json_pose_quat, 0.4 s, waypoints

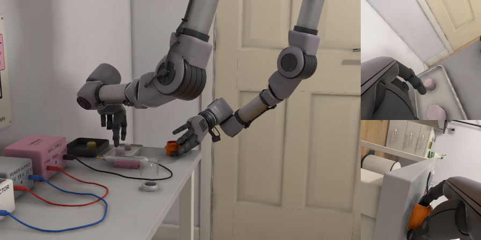R 352 72 17, 55 73 -41, -79 62 4, 68, tips 20 37 125, 24 86 126, 5 153 102, -20 145 97, -43 116 92. L 439 209 56, 0 0 -100, -65 76 0, 32, tips 15 -14 124, 23 -79 126, 5 -43 74, -11 -40 66, -27 -38 59. Base. Camera -679 1114 455, 67 -70 -23, -72 -69 0
{"right": {"position": [0.352, 0.072, 0.017], "rotation": [0.481, -0.357, 0.760, 0.253], "gripper": 0.068, "thumb": [0.020, 0.037, 0.125], "index": [0.024, 0.086, 0.126], "middle": [0.005, 0.153, 0.102], "ring": [-0.020, 0.145, 0.097], "little": [-0.043, 0.116, 0.092]}, "left": {"position": [0.439, 0.209, 0.056], "rotation": [0.001, -0.349, 0.937, -0.002], "gripper": 0.032, "thumb": [0.015, -0.014, 0.124], "index": [0.023, -0.079, 0.126], "middle": [0.005, -0.043, 0.074], "ring": [-0.011, -0.040, 0.066], "little": [-0.027, -0.038, 0.059]}, "base": [0.000, 0.000, 0.000]}

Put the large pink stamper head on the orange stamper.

{"right": {"rotation": [0.481, -0.357, 0.760, 0.252], "gripper": 0.053, "thumb": [0.022, 0.055, 0.119], "index": [0.022, 0.066, 0.124], "middle": [0.005, 0.152, 0.102], "little": [-0.043, 0.117, 0.091]}, "left": {"position": [0.440, 0.207, 0.044], "rotation": [0.000, -0.349, 0.937, -0.002], "gripper": 0.024, "thumb": [0.015, -0.020, 0.124], "index": [0.023, -0.072, 0.126], "middle": [0.005, -0.043, 0.073], "little": [-0.027, -0.038, 0.060]}}
